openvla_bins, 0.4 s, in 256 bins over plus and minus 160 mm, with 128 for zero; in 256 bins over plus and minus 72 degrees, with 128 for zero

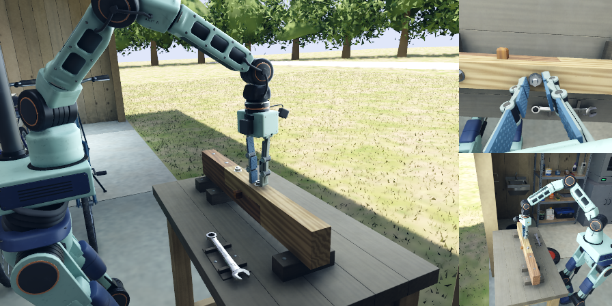R 79 64 940, 4 96 29, 67 19 -72, 26. Base. Camera 492, -4 -96 -29

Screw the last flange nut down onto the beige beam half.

128 128 128 124 43 102 49 128 128 128
